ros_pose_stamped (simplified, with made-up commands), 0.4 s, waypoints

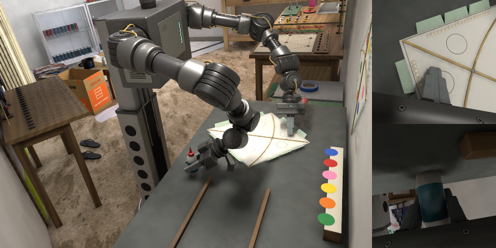R 266 -318 38, -82 -22 -53, 26 -97 0, 35. L 598 -1 16, 7 -57 -82, -99 -12 0, 0. Base. Camera 651 -1077 713, -38 78 -50, 92 36 -14
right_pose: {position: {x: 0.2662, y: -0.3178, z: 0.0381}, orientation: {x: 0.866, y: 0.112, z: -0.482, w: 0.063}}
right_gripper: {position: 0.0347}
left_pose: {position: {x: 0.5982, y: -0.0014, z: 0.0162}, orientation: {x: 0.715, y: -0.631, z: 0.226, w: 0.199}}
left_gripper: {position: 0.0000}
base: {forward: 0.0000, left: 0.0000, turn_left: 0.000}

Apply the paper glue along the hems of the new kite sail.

right_pose: {position: {x: 0.2670, y: -0.3166, z: 0.0379}, orientation: {x: 0.866, y: 0.112, z: -0.483, w: 0.063}}
right_gripper: {position: 0.0677}
left_pose: {position: {x: 0.5977, y: -0.0014, z: 0.0141}, orientation: {x: 0.715, y: -0.631, z: 0.224, w: 0.198}}
